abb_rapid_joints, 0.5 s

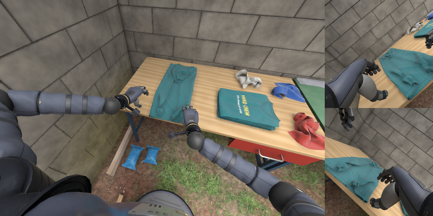R joints 34 23 -72 100 -27 -57 76, 562 7 874, 54 13 -83, 81 20 56, 59, tips 15 10 124, 21 84 126, 4 85 125, -13 85 122, -28 87 109. L joints 79 67 -111 116 -11 -37 101, 566 251 946, 45 -11 -88, -86 20 -47, 60, tips 15 -9 124, 21 -84 126, 4 -84 125, -12 -85 121, -28 -87 109. Torso joints 746. Base. Head 15 50. Camera 124 20 1453, 62 17 -77, 26 -97 0
T_ROB_R: MoveAbsJ [34.0,23.1,-71.6,100.1,-27.4,-56.7,76.4], vmax, fine, tool0;
T_ROB_R: g_MoveTo 59.5;
T_ROB_R: Set_thumb [15.2,9.7,124.1];
T_ROB_R: Set_index [20.9,83.7,125.6];
T_ROB_R: Set_middle [4.2,84.5,125.3];
T_ROB_R: Set_ring [-12.8,85.4,121.6];
T_ROB_R: Set_little [-27.7,86.7,109.1];
T_ROB_L: MoveAbsJ [79.0,66.7,-111.3,115.6,-10.9,-36.7,100.5], vmax, fine, tool0;
T_ROB_L: g_MoveTo 59.6;
T_ROB_L: Set_thumb [15.3,-9.5,124.4];
T_ROB_L: Set_index [21.0,-84.1,125.5];
T_ROB_L: Set_middle [3.5,-84.0,125.0];
T_ROB_L: Set_ring [-12.4,-85.1,121.4];
T_ROB_L: Set_little [-27.9,-86.7,109.1];
Set_torso [745.6];
Set_base [0.0,0.0,0.0];
Set_head [15.1,50.0];

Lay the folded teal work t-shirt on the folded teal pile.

T_ROB_R: MoveAbsJ [31.5,21.1,-71.7,94.0,-33.5,-52.6,80.7], vmax, fine, tool0;
T_ROB_R: g_MoveTo 59.8;
T_ROB_R: Set_thumb [15.4,9.3,124.1];
T_ROB_R: Set_index [20.9,83.9,125.6];
T_ROB_R: Set_middle [4.2,83.9,125.3];
T_ROB_R: Set_ring [-12.8,85.2,121.6];
T_ROB_R: Set_little [-27.8,86.9,108.8];
T_ROB_L: MoveAbsJ [62.6,58.4,-107.6,105.6,-36.9,-40.7,118.4], vmax, fine, tool0;
T_ROB_L: g_MoveTo 60.0;
T_ROB_L: Set_thumb [15.4,-9.2,124.4];
T_ROB_L: Set_index [21.3,-84.5,125.5];
T_ROB_L: Set_middle [4.0,-83.4,125.1];
T_ROB_L: Set_ring [-12.4,-84.7,121.4];
